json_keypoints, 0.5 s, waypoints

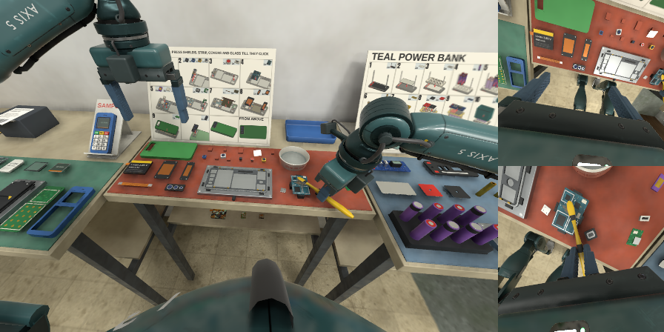R 402 -151 38, 13 12 -98, 64 -77 -1, 12. L 445 226 204, 0 0 -100, 0 -100 0, 110. Base. Camera 112 7 385, 73 6 -68, 8 -100 0
{"right": {"points": [386.1, -165.3, 155.9, 391.6, -139.2, 37.8, 411.8, -163.7, 37.6]}, "left": {"points": [444.9, 225.8, 324.1, 444.9, 160.7, 204.1, 444.9, 290.7, 204.0]}, "base": [0.0, 0.0, 0.000]}

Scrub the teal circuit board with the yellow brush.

{"right": {"points": [387.2, -159.4, 154.9, 396.0, -138.3, 36.7, 408.9, -154.0, 36.6]}, "left": {"points": [445.2, 225.8, 323.9, 445.2, 160.8, 203.9, 445.1, 290.8, 203.9]}, "base": [0.0, -0.2, 0.000]}
